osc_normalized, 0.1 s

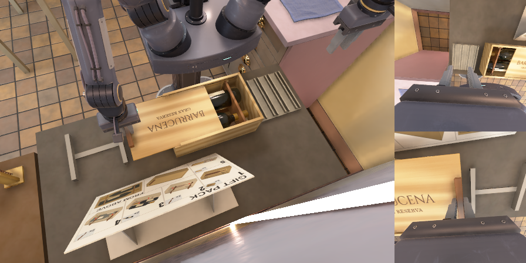R 363 -384 921, 1 1 -100, 0 -100 -1, 15. L 422 249 1157, 0 0 -100, 0 -100 0, 36. Base. Camera 721 -296 1625, -36 17 -92, 34 94 4

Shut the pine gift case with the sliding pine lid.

[0.001, 0.126, 0.002, 0.000, 0.000, 0.000, 0.97, 0.000, 0.000, 0.000, 0.000, 0.000, 0.000, 0.35, 0.000, 0.000, 0.000]
